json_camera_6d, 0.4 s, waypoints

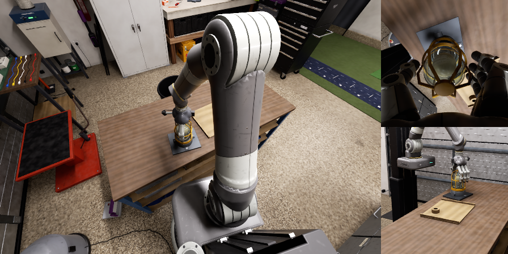R -43 8 843, 0 58 81, 6 -81 58, 120, tips 0 -73 176, 30 70 178, 0 71 178, -30 70 178. Camera 838, 0 -58 -81
{"arm": {"position": [-0.043, 0.008, 0.843], "rotation": [-0.998, -0.044, 0.035, 0.056, -0.814, 0.579], "gripper": 0.120, "thumb": [0.000, -0.073, 0.176], "index": [0.030, 0.070, 0.178], "middle": [0.000, 0.071, 0.178], "ring": [-0.030, 0.070, 0.178]}}

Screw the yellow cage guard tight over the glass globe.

{"arm": {"position": [-0.043, 0.008, 0.843], "rotation": [-0.707, 0.576, -0.410, -0.707, -0.574, 0.413], "gripper": 0.120, "thumb": [0.000, -0.073, 0.176], "index": [0.030, 0.070, 0.178], "middle": [0.000, 0.071, 0.178], "ring": [-0.030, 0.071, 0.178]}}
